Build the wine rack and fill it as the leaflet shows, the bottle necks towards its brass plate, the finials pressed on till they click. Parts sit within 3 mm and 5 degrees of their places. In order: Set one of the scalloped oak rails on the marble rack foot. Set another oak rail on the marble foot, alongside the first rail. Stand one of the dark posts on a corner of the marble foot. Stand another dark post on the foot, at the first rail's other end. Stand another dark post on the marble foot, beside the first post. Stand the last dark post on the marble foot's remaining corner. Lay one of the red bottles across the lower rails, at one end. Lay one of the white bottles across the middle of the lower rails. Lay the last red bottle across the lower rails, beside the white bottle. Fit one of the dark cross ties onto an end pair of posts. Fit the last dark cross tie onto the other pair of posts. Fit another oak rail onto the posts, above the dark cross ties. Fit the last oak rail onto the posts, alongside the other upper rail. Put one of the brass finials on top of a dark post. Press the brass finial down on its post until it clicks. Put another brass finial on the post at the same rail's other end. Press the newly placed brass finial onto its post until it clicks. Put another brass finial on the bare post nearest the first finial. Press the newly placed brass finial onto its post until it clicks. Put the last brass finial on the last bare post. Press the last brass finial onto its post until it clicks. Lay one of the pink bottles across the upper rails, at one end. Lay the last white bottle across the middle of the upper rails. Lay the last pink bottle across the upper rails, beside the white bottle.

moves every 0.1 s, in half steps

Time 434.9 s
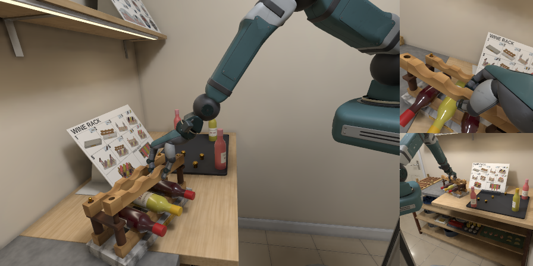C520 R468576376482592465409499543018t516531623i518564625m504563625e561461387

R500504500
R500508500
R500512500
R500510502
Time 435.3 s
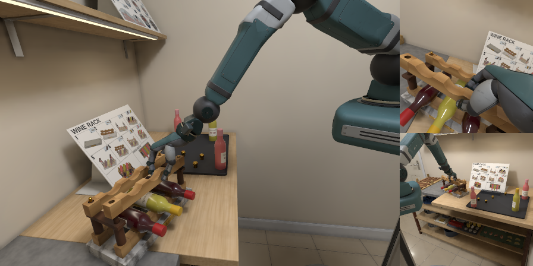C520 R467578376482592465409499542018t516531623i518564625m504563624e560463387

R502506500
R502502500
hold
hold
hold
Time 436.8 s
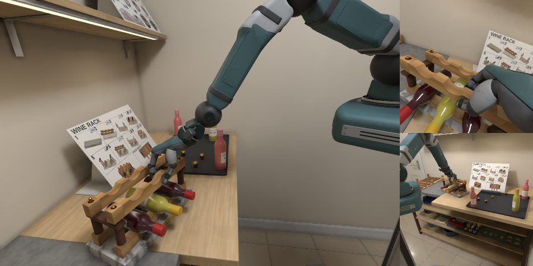C520 R468581377480592466409496542017t516531623i518564625m504563624e559464387

hold
R500500500500500502500
hold
hold
Rt501517494i501489496m501494498
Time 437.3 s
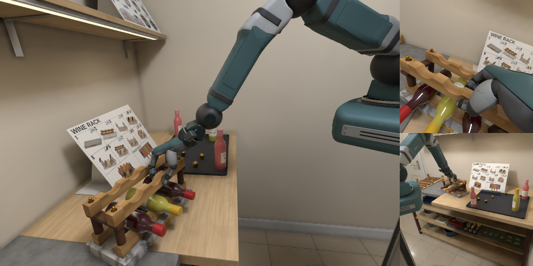C520 R468581377479592466409495541018t516531623i518564625m504563624e559465387

Rt500501500i500499500m500499500
Rt500498500i500502500m500502500
Rt500497500i499504500m500504500
Rt500493500i500507500m500507500
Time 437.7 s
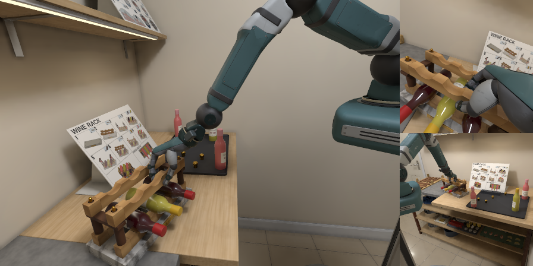C520 R468581377479592466409495542024t516527624i518567625m504566624e559465387

Rt499493500i502507500m500507500
Rt499495501i503503501m500504501
Rt499499501
Ri501499500
hold
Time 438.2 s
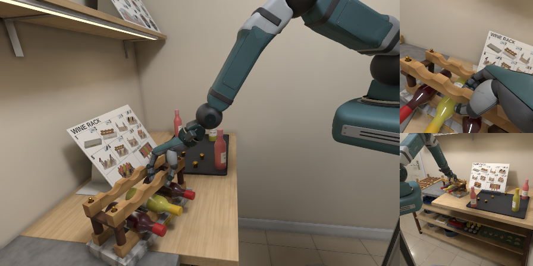C520 R468581377479592466409495542034t515522625i521571625m504572625e559465387

hold
R500472500
R501444502
R512422511502500499500
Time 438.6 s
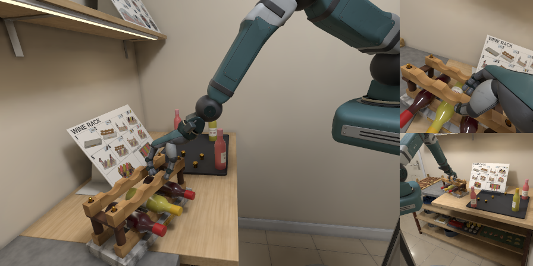C520 R468573377479592466409495542034t515522625i521571625m504571625e561461388

R525420525505498497500
R544440546511498497500
R560466563514496495500
R570484572516496494500
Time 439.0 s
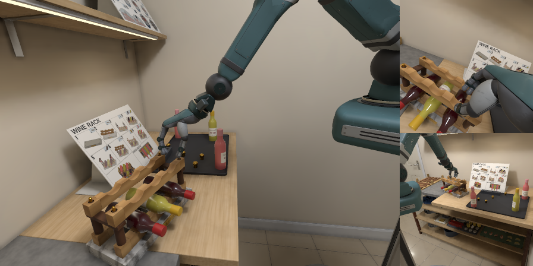C520 R478562388482595473408494540034t515522625i521571625m504571625e571449391

R571488576517496492500
R571490578517498492500
R571492578517498492500
R573492579515498489500
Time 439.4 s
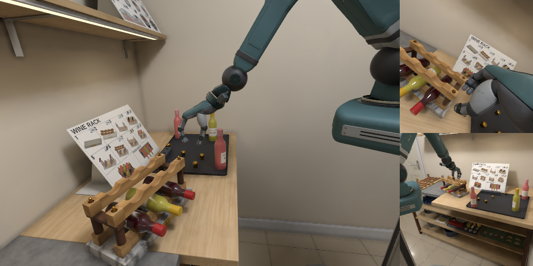C520 R493561404487598484407494537034t515522625i521571625m504571625e579441397

R573492579515498489500
R573492579515500489500
R572492581513500489500
R569490578513500489500
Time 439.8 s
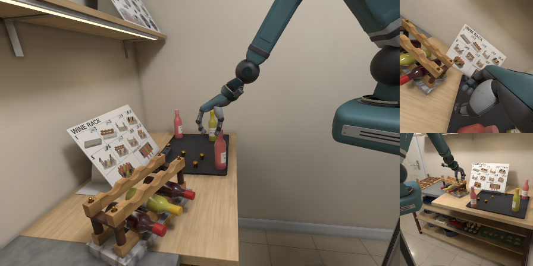C520 R509559420495600494407497537034t515522625i521571625m504571625e588436402

R565492575513502491500
R554494562508502492500
R539496547506502493500
R522498528503500495500
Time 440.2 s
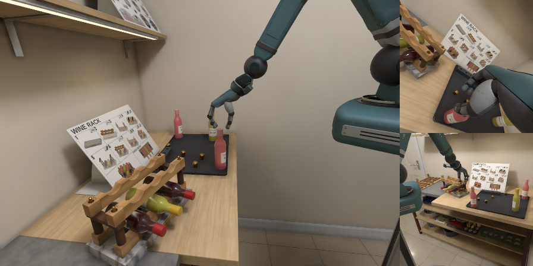C520 R519558431499600500407500538034t515522625i521571625m504571625e594433405

hold
hold
hold
hold
hold
